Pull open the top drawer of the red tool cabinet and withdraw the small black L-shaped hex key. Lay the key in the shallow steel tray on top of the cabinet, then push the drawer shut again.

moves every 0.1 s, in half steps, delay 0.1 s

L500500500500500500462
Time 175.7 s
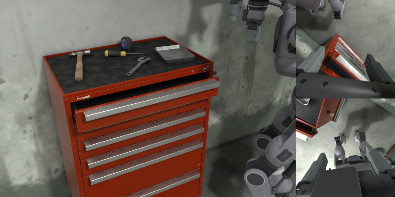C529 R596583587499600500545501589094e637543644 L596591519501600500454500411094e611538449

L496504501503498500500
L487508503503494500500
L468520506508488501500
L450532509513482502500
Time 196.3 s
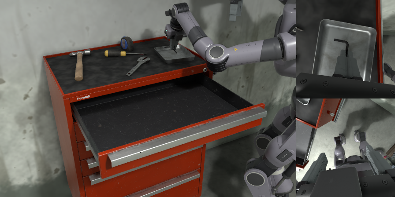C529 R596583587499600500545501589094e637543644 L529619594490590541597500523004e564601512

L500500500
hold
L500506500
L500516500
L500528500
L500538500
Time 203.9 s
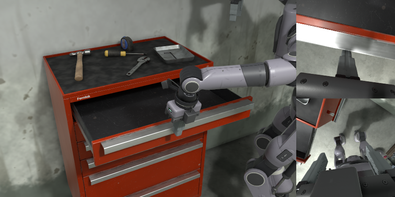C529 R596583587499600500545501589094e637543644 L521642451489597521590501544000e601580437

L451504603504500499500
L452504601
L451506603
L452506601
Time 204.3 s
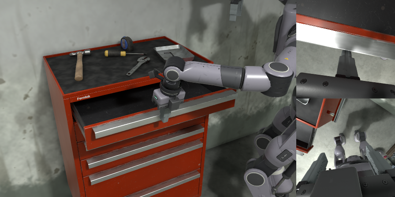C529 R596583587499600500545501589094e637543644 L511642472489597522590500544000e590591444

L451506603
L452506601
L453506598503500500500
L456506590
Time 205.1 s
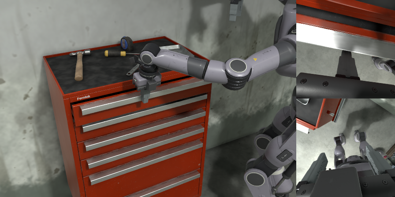C529 R596583587499600500545501589094e637543644 L494642507489597522590500543000e570599472

L486502530
L490502522
L494500508
L497498503
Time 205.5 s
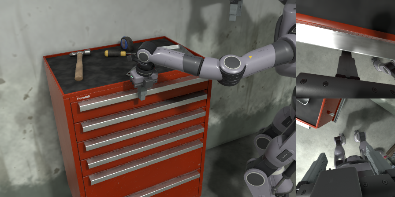C529 R596583587499600500545501589094e637543644 L492642512490597522590500543000e567598478

hold
hold
L500496497
L505494488
L515490469
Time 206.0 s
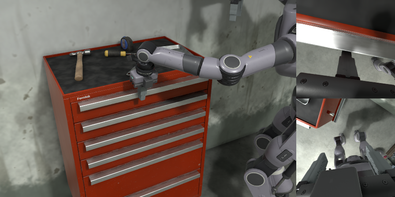C529 R596583587499600500545501589094e637543644 L492642512490597522590500543000e567598478

L524486454500498500540
L529482438500498500540
L534480432500500500540
L535482436500502500540
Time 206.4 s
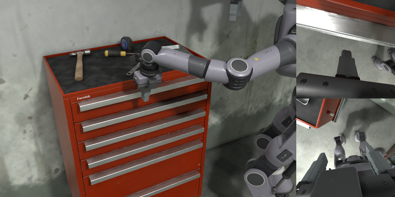C529 R596583587499600500545501589094e637543644 L496640503489597522590500544000e571598469

L528484447500502500540
L517488464500500500540
L510494478502500499540
L505498490500500500514
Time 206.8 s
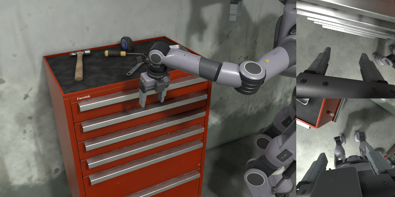C529 R596583587499600500545501589094e637543644 L502636491489597522590500543079e577596459

hold
L500500500
hold
hold
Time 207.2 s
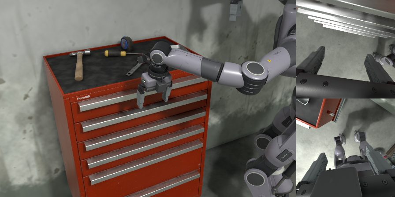C529 R596583587499600500545501589094e637543644 L503636490489597522590500543093e578596457

hold
hold
hold
hold
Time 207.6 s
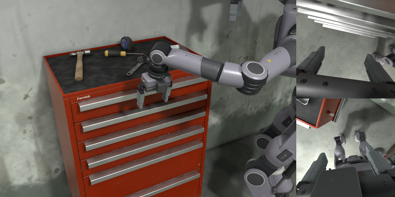C529 R596583587499600500545501589094e637543644 L503636490489597522590500543093e577596457

hold
hold
hold
hold
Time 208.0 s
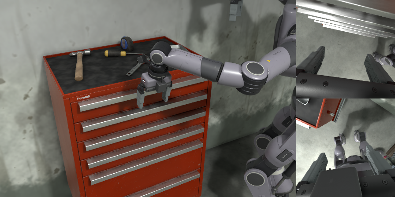C529 R596583587499600500545501589094e637543644 L503636490489597522590500543093e577596457

done
